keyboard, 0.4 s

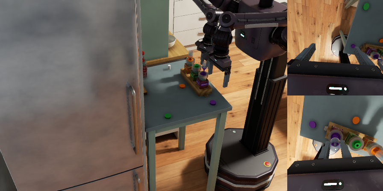R 324 993 1602, -8 99 -8, -68 0 73, 29. L 322 864 1261, 0 100 0, -42 0 91, 110. Base. Camera 2058, -2 60 80, 100 3 0

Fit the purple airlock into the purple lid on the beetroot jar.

R> a2 f1 s1 x29
